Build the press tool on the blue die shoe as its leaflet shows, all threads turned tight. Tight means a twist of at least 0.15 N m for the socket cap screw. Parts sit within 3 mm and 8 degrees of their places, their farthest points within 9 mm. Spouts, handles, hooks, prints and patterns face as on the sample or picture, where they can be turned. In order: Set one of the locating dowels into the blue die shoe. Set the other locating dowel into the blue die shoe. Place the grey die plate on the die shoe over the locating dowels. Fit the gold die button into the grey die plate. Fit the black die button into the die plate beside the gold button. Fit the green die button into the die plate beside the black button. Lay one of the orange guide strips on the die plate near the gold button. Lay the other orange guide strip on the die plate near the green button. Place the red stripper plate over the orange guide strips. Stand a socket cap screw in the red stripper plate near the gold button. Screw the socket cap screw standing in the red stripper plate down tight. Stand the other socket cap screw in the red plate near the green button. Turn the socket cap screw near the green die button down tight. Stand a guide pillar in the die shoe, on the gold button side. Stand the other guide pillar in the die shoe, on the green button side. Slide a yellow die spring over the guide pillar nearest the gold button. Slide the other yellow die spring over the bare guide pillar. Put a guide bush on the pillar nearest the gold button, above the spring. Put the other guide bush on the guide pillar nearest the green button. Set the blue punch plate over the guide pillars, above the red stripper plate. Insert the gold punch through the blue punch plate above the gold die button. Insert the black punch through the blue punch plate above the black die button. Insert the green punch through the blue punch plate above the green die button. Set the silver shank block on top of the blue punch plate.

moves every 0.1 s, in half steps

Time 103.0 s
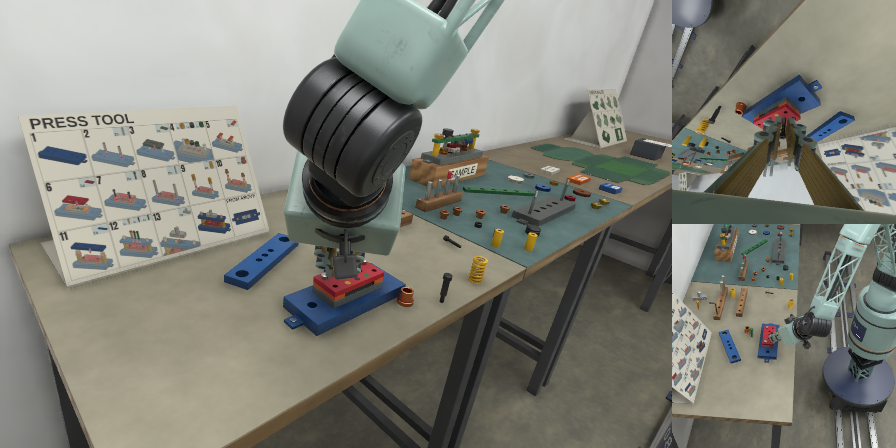C524 R512584397505576565400500508010e570419346

R500516498
hold
hold
hold
hold
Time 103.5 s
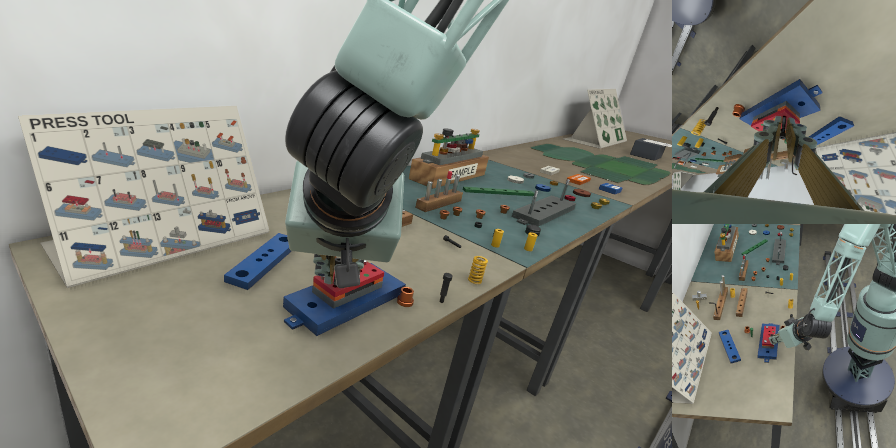C524 R512586397504576565400500506010e569420346

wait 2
R500500502
hold
R500502502
hold
R500508500
R500512500
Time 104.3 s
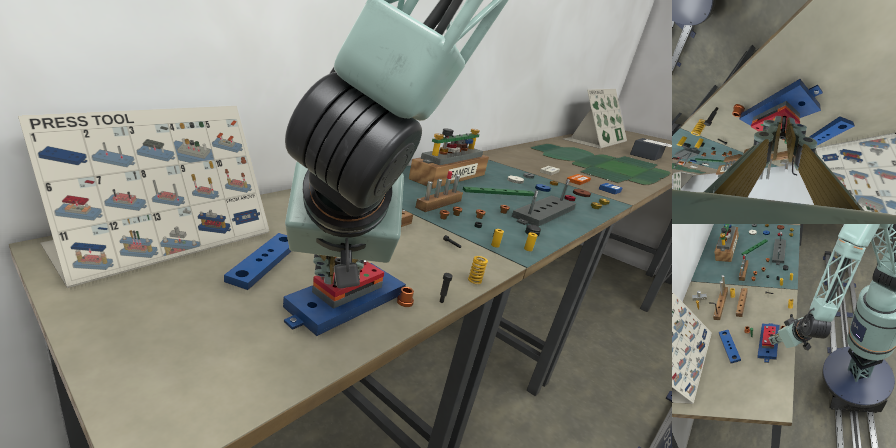C524 R512587397504576565400500506010e568420347

R500522500
R500526500
R500520500
hold
hold
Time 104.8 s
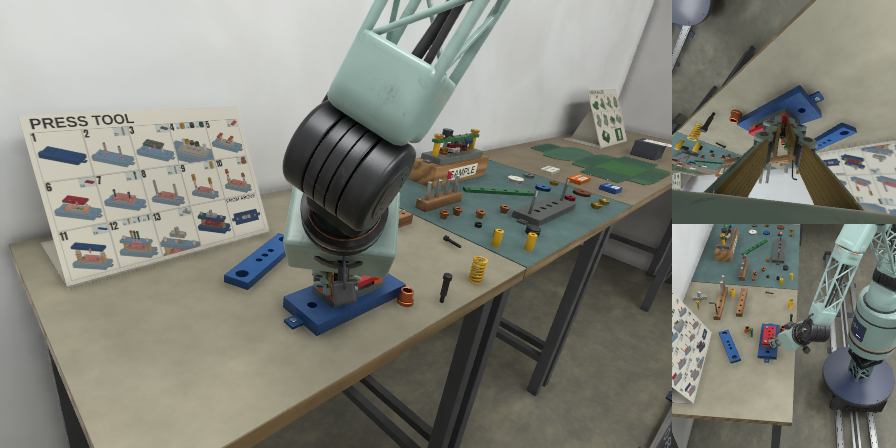C524 R512591397504576565400500506010e565423346

hold
R500500500500500500515
hold
hold
hold
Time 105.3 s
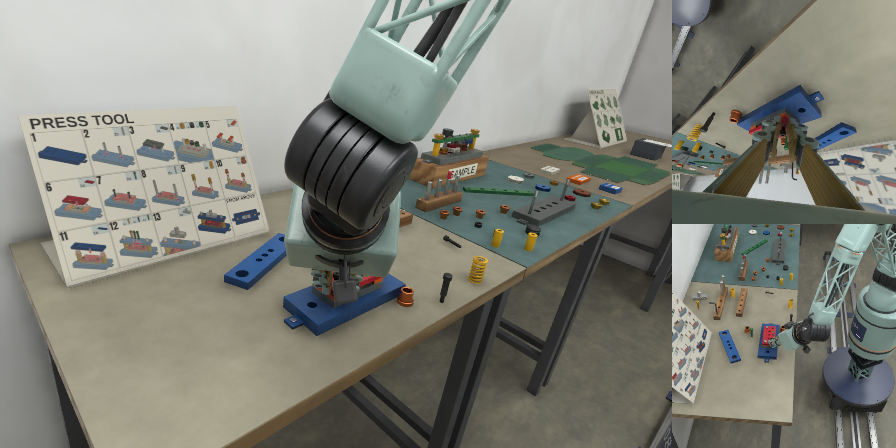C524 R512591397504576565400500506020e565423346

hold
hold
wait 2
R500482500
R500468500500502502500
R500462502495514511500
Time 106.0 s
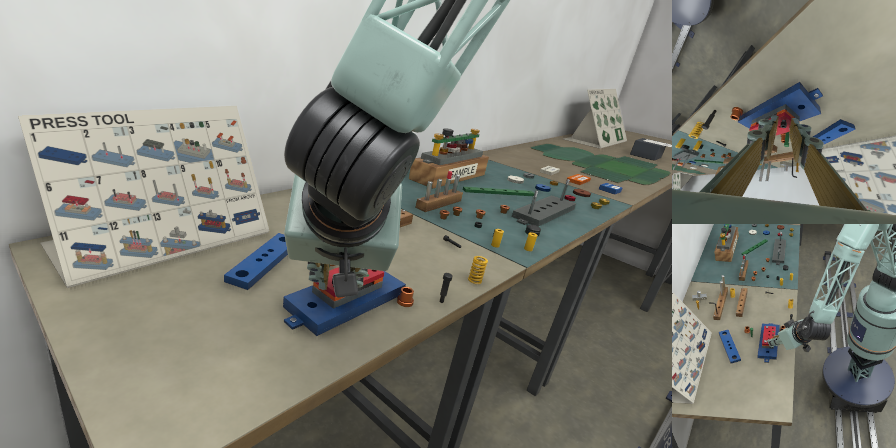C524 R512589397504576565400500506025e567421346

R500474502491526521496
R501484506486540532500
R503494504483550539500
R501500506481558539500
R503500504481560537500
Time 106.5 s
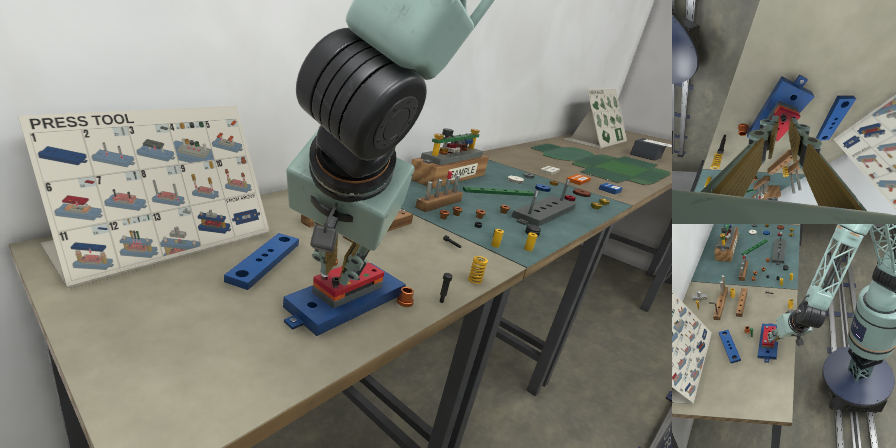C524 R513584398504584554413476544021e575415353

R501500504481560535500
R501500504480560533500
R503500506480560531500
R503502506480562529500
R503500504479564527500
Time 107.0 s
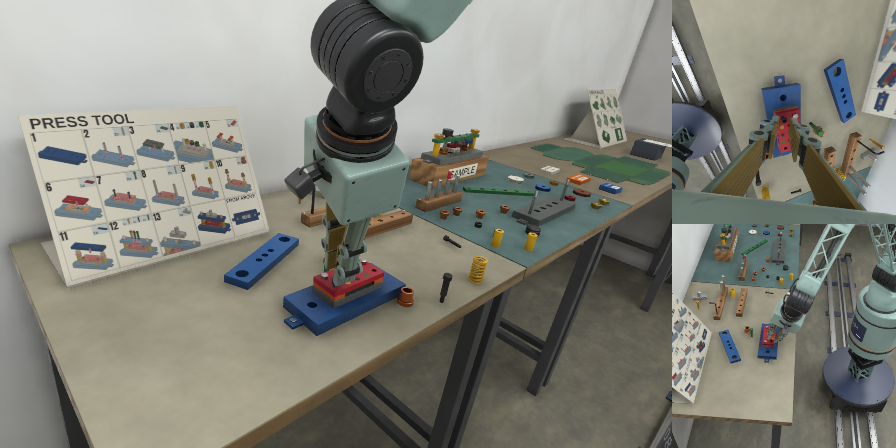C524 R513584399503592539454467582021e581411361

R501498504479564525500
R501500504481564521500
R503500506480564519500
R501502504478566515500
R503500506478566513500
